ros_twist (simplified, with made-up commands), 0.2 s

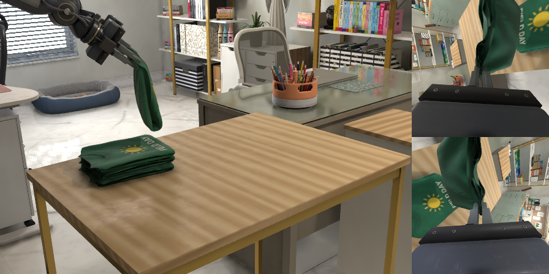R 657 -80 306, 76 16 -63, 64 -1 77, 7. L 657 72 305, 76 -15 -64, -65 -1 -76, 6. Base. Camera 609 -1419 531, 17 93 -32, 98 -19 -3

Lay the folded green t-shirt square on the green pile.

right_twist: {linear: {x: 0.000, y: -0.003, z: 0.000}, angular: {x: 0.00, y: 0.00, z: 0.00}}
right_gripper: {position: 0.005}
left_twist: {linear: {x: 0.000, y: -0.003, z: 0.000}, angular: {x: 0.00, y: 0.00, z: 0.00}}
left_gripper: {position: 0.004}
cmd_vel: {linear: {x: -0.012, y: -0.276}, angular: {z: 0.32}}
